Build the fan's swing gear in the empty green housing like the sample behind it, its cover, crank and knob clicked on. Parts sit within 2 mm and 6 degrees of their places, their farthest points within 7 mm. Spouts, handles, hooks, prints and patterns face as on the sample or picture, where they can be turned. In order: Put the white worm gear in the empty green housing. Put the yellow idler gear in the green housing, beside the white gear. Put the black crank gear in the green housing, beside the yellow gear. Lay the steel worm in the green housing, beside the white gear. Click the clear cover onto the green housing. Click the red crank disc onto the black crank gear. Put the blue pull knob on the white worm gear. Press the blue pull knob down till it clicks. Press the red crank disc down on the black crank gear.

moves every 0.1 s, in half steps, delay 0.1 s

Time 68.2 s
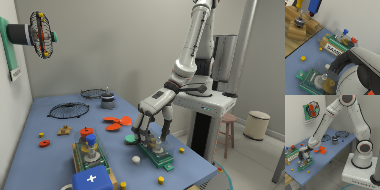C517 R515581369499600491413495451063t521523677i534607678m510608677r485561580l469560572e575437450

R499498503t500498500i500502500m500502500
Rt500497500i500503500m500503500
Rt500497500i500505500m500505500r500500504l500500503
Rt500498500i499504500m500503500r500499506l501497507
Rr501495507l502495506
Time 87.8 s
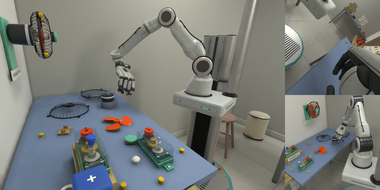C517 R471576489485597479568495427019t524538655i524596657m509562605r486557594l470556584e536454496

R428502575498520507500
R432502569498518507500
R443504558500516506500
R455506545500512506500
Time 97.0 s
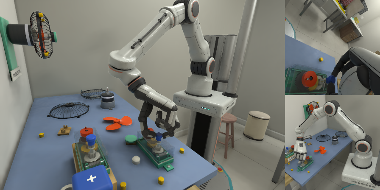C517 R520576361504595469600497503009t525544654i525586657m509564589r486561580l469559573e547457435

Rt500501500i500499500
Rt500499500i500501500
R501500502t500499500
Rt500498500i500502500
Rt500497500i500502500
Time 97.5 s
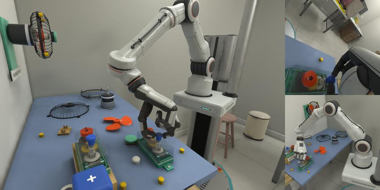C517 R519576361504595469600497503011t525543654i525587657m509564589r486561580l469559573e547457435

Rt500496500i500503500
Rt499498500i499504500m500499503r500499502l500499502
Rt499501501m500499508r500496505
R501496502m500498510r500497509l501497507
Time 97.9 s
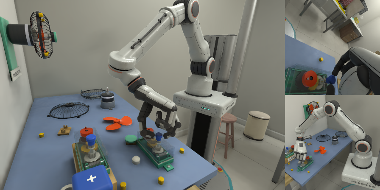C517 R519576361504595469600497503016t524540654i524592657m509562593r486559582l469558574e547457435

R501488502m500499510r500499506l501499505
R501482504t500504500i500497500m500500508r500500509l501498509
R503480503t500505500i501494500
R503482503
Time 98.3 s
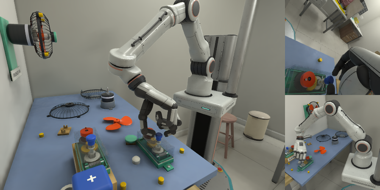C517 R520574362504595469600497503012t524543655i524591657m509561604r486557592l470556583e547457435

R505486502i501494500
R508492503t500502500i500494500
R508498503t500502500i500494500
R508500503t500503500i501494500
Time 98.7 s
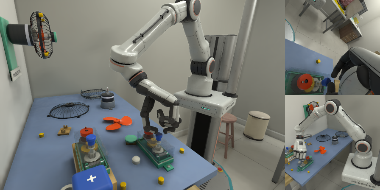C517 R521571362504595469600497503004t524547655i525583657m509562605r486557594l470555585e549455436

R505504502t500504500i501494500
R503506503t500504500i501494500
R501510502t500504500i500495499
R501516502t500503500i500499499
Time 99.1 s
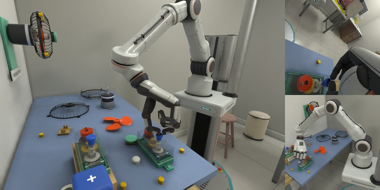C517 R522572362504595469600497503000t524551654i526577658m509562605r486557594l470555585e549455436

R501522502t501503501
R501530502
R503532503t502500504
R503536503t502499504
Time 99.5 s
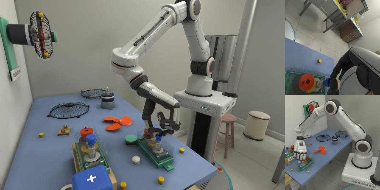C517 R521574362503595469600498503000t522558650i526578657m509562605r486557594l470555585e548455436

R505536502i500499500
R505536502i500499500
hold
hold
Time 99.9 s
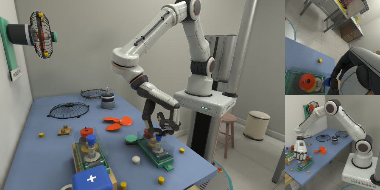C517 R521574362502595469600499503000t522559650i526579657m509562605r486557594l470555585e548455436

R505516502t503493505i500499500
R505498502t503496504i500497499r500500499l500500499
R505490502t502490510i499505506
R503484503t500474521i496526518
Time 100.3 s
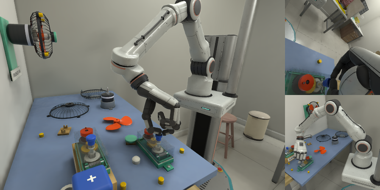C517 R521573362503595470600498503000t523556652i526578657m509562605r486557594l470555584e549455436

R501482502t494461522i495541519r500500501l501500500
R498482501t498457518
R496474491t502454510i499517503
R495452482t502484502
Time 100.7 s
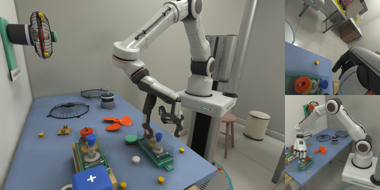C517 R521567361504595470600497503059t521511676i521620677m509562605r486557594l470555584e550453437

R493436466t500499500
R491442454t499506500
R489458450
R490472459499500498500
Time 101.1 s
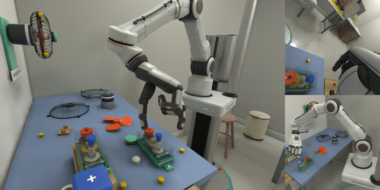C517 R519556352504595470600497503060t521510677i521622678m509562605r486557594l470555584e550455435

R494482472
R497490486
hold
hold
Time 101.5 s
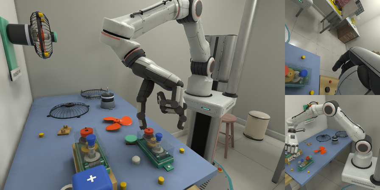C517 R518553348504595470600497504060t521510677i521622678m509562605r486557594l470555584e549457433

R501500502
hold
Rt500502500i500496501
R499502509503496501500t500508500i500490498
R496508519504492500500t500511498i500487491
R493514526506490500500t500511493i501488485
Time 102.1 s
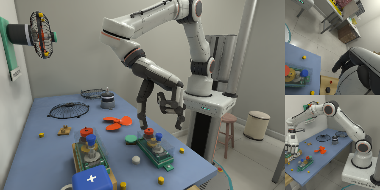C517 R518554349505596471600497506051t521515677i521613676m509562605r486557594l470555584e549457433

R490518536511486500500t500511485i502490482
R489524545514480503500t500507486i501497491
R488530552517478504500i501498494
R489532554519476504500t502505491i500501501
